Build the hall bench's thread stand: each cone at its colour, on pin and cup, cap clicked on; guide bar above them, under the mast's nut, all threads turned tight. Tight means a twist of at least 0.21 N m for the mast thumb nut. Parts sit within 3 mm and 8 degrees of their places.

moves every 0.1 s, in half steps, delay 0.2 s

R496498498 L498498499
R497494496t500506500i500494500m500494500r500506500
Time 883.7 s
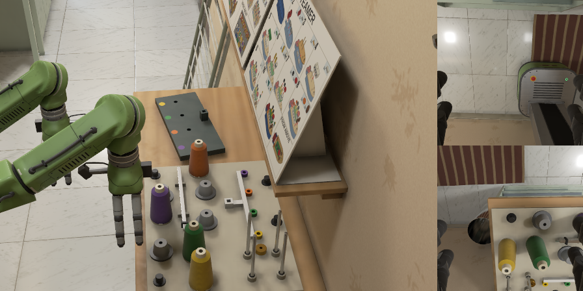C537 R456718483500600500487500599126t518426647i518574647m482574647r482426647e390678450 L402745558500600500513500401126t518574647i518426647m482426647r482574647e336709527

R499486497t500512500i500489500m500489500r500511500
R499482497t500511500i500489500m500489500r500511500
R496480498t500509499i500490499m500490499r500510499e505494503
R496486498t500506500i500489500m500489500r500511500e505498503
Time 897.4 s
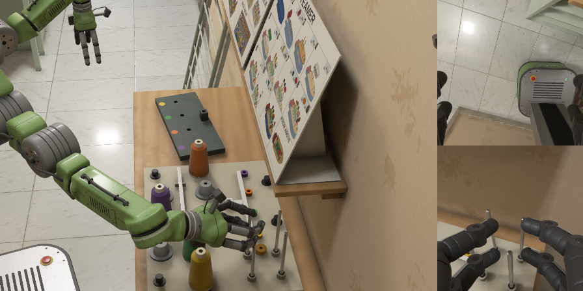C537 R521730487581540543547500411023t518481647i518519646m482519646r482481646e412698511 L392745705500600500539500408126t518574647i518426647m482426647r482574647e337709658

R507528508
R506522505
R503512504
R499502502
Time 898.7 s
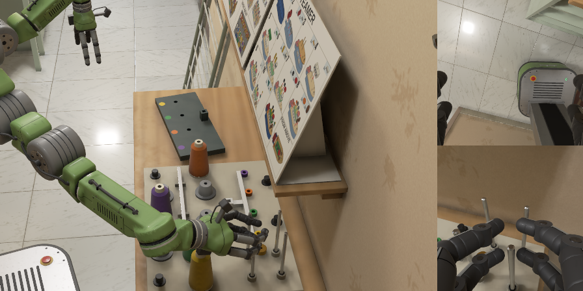C537 R524738489581541542546500411008t518489647i518513647m482513647r482487647e414700512 L392745705500600500539500408126t518574647i518426647m482426647r482574647e337709658

Rt500505500i500495500m500499500r500501500
Ri500495500
Rt500506497i500491496m500488495r500512495
Rt500513492i500480488m500477488r500523488
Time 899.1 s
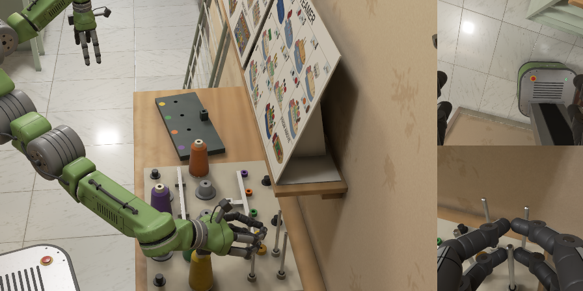C537 R523738489581541542546500411000t518494647i518508647m482511647r482489647e414700512 L392745705500600500539500408126t518574647i518426647m482426647r482574647e337709658

Rt500506496i500491495m500488495r500512495
Rt500501499i500497498m500494498r500505498
Ri500498499
R497496501t500501499i500498499r500506498
R497482501
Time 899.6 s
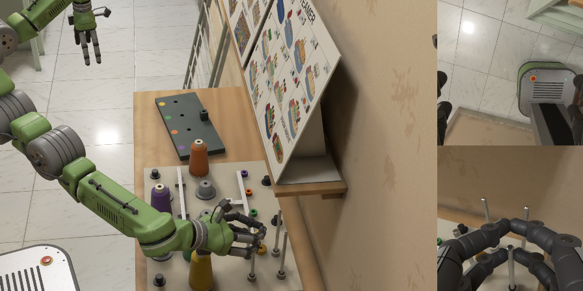C537 R524738489581541542546500411000t518494646i518507646m482510647r482490647e414700512 L392745705500600500539500408126t518574647i518426647m482426647r482574647e337709658

R497464501
R499446506
R502442514
R511448537
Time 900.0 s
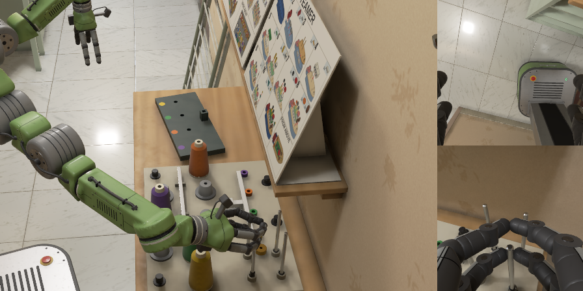C537 R524732489581541542545500411000t518494646i518507646m482510647r482490647e413698512 L392745705500600500539500408126t518574647i518426647m482426647r482574647e337709658

R519460561501498498500
R518474585
R510482601
R499486609
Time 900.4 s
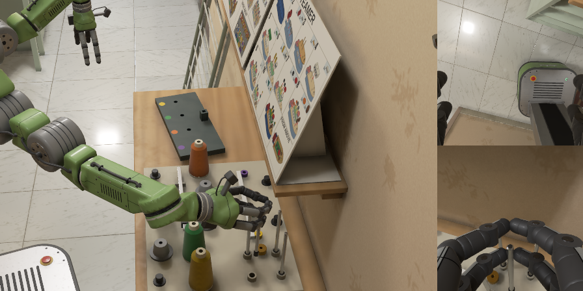C537 R527724500581541542546500411000t518494646i518507646m482510647r482490647e413698519 L392745705500600500539500408126t518574647i518426647m482426647r482574647e337709658

R490488614500498500500t500502499
R485490615t500503499i500497498
R483492614
R480492615i500497499
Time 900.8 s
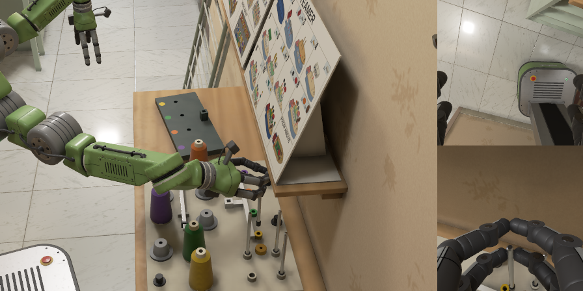C537 R526722523581541542546500411000t518494646i518507646m482510647r482490647e407704532 L392745705500600500539500408126t518574647i518426647m482426647r482574647e337709658

R479492614
R477492614500496500500
R477492614
R475492613
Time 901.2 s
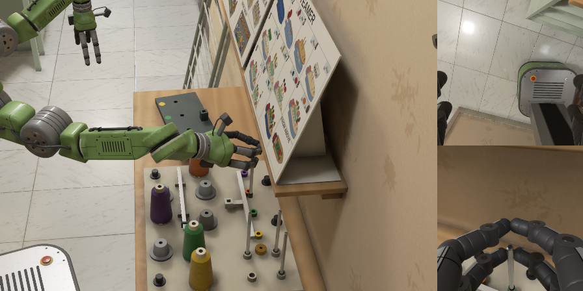C537 R523720547581541543547500412000t518494646i518507646m482510647r482490647e399709543 L392745705500600500539500408126t518574647i518426647m482426647r482574647e337709658

R473494612
R471494611501498498500
R470494610
R465496610e471512530
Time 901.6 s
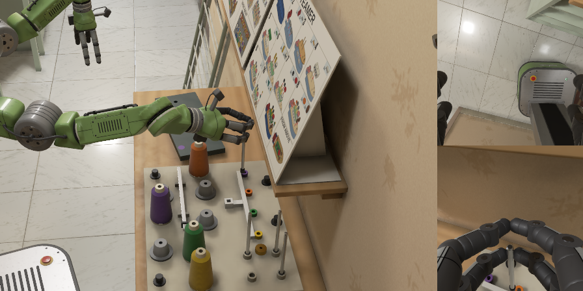C537 R518719571580541543548500412000t518494646i518507646m482510647r482490647e392710552 L392745705500600500539500408126t518574647i518426647m482426647r482574647e337709658

R463496609e474516530
R459496609e473512527
R455498607e477518524 Le502498501
R452500606e476516521
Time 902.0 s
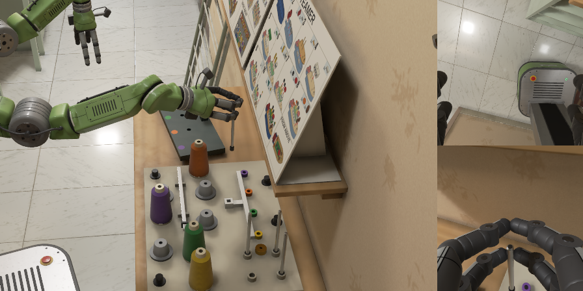C537 R510719593580541543548500412000t518494646i518507646m482510647r482490647e386713558 L392745705500600500539500408126t518574647i518426647m482426647r482574647e337709658

R451502603e479510521
R449502602e478504518
R445502602e479502519
R444502599e482502518
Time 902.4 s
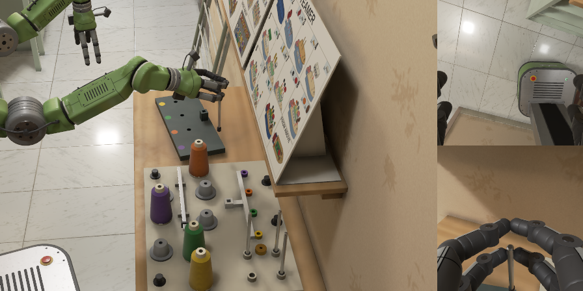C537 R501719615580541543548500412000t518494646i518507646m482510647r482490647e381715562 L392745705500600500539500408126t518574647i518426647m482426647r482574647e337709658

R442504598e486502520
R440506597e491502522
R438506597500500500500e494502526
R436508596
